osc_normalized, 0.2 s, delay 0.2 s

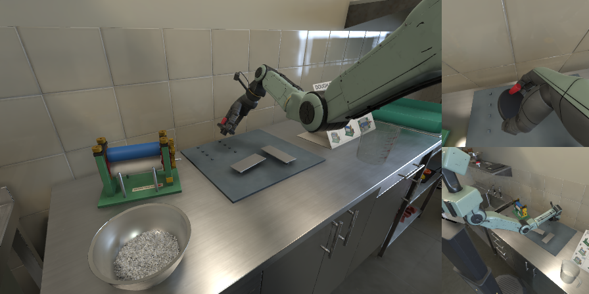R 721 -321 111, 15 63 -76, 67 -63 -39, 79, tips 19 7 149, 28 105 150, 5 105 150, -16 98 146. Base. Camera 209 378 448, 55 -71 -45, -79 -61 -2

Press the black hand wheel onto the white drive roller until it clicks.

[0.006, 0.195, 0.028, 0.298, 0.121, -0.175, -0.10, 0.000, -0.007, 0.005, -0.006, 0.007, 0.000, 0.000, 0.000, 0.000, 0.000, 0.000, 0.000, 0.000, 0.000, 0.000]
